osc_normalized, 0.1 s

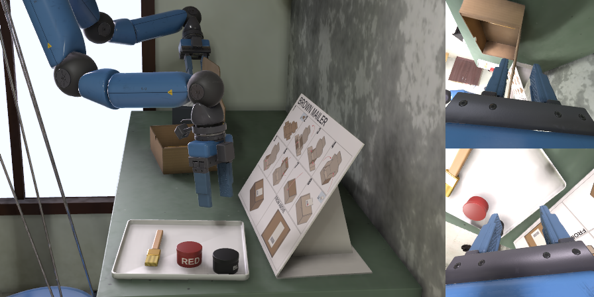R 454 -536 107, 9 -12 -99, 76 65 -1, 64. L 575 216 215, -2 -68 -73, 100 1 -4, 38. Base. Camera 160 -1714 593, 24 92 -30, 97 -25 2

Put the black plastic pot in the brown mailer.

[-0.012, -0.175, -0.003, -0.004, -0.009, -0.060, -0.37, 0.000, 0.000, 0.000, 0.000, 0.000, 0.000, 0.19, 0.000, 0.000, 0.000]
